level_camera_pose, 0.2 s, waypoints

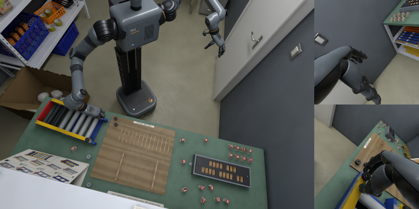R -313 1071 414, 1 100 0, 98 0 -21, 35, tips 17 22 123, 26 72 125, 6 75 125, -13 41 66. L 494 855 859, 0 100 0, -85 0 53, 96, tips 17 13 122, 29 -106 123, 6 -107 125, -18 -107 121. Base. Camera 1178, 8 90 43, 100 -9 0
R422768354501600500598500479035t500500500i500500500m500500500r500500500 L623714465500600500415500553096t500500500i500500500m500500500r500500500 B500500500

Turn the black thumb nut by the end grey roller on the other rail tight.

R420768348500600501598500479033i500499500m500495499r500500499 L623714464500600500415500553096
